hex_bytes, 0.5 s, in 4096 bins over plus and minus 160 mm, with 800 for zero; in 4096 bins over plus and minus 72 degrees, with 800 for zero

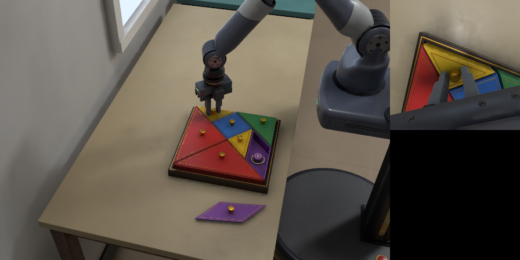R 43 1013 1174, 0 100 1, 91 0 40, 25. Base. Camera 1075, -1 68 73, 100 2 0

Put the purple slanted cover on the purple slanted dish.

61975E64D801800807C65800800800
